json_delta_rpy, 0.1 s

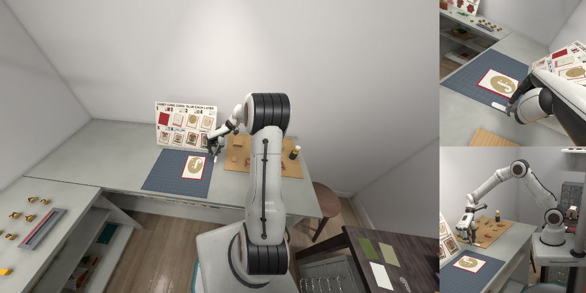R 598 -10 881, -21 10 -97, 45 89 -1, 0, tips 22 55 176, 22 85 178, 9 62 94, -14 59 84, -31 58 76. Base. Camera 19 133 1566, 66 -20 -72, -29 -96 0

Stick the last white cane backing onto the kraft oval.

{"arm": {"position": {"x": 6.3, "y": 27.5, "z": -3.2}, "rotation": {"roll": 0.0, "pitch": -0.1, "yaw": 0.2}, "thumb": {"thumb_x": 0.0, "thumb_y": 1.4, "thumb_z": 0.0}, "index": {"index_x": 0.1, "index_y": -1.0, "index_z": -0.1}, "middle": {"middle_x": 0.1, "middle_y": 0.4, "middle_z": -2.3}, "ring": {"ring_x": 0.1, "ring_y": 0.9, "ring_z": -2.0}, "little": {"little_x": 0.0, "little_y": 0.1, "little_z": -1.0}}}
